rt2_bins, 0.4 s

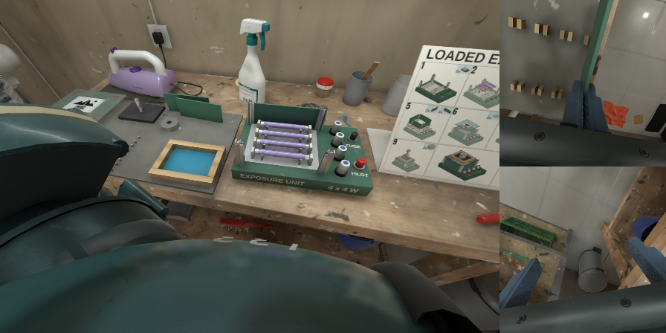R 290 -366 162, 1 -1 -100, 49 87 0, 110. L 46 780 84, 0 0 -100, -91 -41 0, 3. Base. Head 36 50. Camera 92 46 430, 52 38 -77, 59 -81 0

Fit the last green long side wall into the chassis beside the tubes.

0 128 128 128 128 128 128 0 153 85 165 128 128 128 254 128 128 128 128 128
